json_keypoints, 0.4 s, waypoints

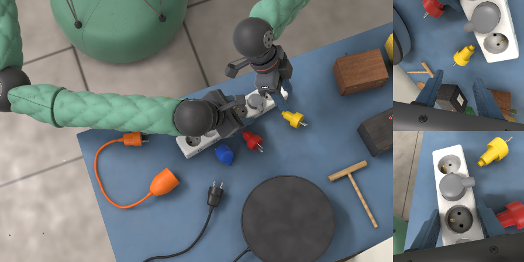R 854 131 835, -9 63 -77, 99 14 0, 55. L 886 226 916, 47 22 -85, -77 56 -29, 48. Camera 1304 -104 2395, -28 7 -96, 39 92 -5
{"right": {"points": [864.0, 55.4, 927.7, 816.8, 125.4, 834.6, 890.7, 135.9, 834.9]}, "left": {"points": [828.9, 199.8, 1018.2, 859.4, 245.3, 906.1, 912.4, 206.8, 925.7]}}

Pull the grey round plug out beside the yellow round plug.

{"right": {"points": [864.2, 55.6, 927.0, 821.9, 126.2, 833.9, 885.9, 135.2, 834.1]}, "left": {"points": [805.1, 183.4, 1017.3, 828.1, 203.4, 896.3, 889.0, 193.2, 925.5]}}
